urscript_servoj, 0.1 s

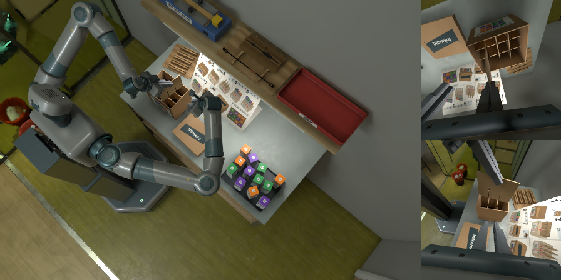R joints 90 67 -80 111 -61 75 -49, 525 -267 262, -2 57 -82, 100 4 0, 16. L joints 123 -1 -105 119 76 -75 116, 522 -120 294, 60 -8 -79, 13 99 0, 2. Torso joints 754. Base. Camera 181 -809 1723, 17 22 -96, 67 -74 -5
servoj([1.5659, 1.1736, -1.4015, 1.9454, -1.0611, 1.3109, -0.8624]) # right
rq_move(223) # right
servoj([2.1478, -0.0187, -1.8392, 2.0742, 1.3268, -1.3094, 2.0251]) # left
rq_move(251) # left
set_torso([0.754])
set_base([0.000, 0.000, 0.0000])

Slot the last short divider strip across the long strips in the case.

servoj([1.5655, 1.1735, -1.4015, 1.9445, -1.0609, 1.3111, -0.8629]) # right
servoj([2.1395, -0.0208, -1.8463, 2.0743, 1.3161, -1.3076, 2.0295]) # left
rq_move(255) # left
set_base([0.000, 0.000, 0.0001])
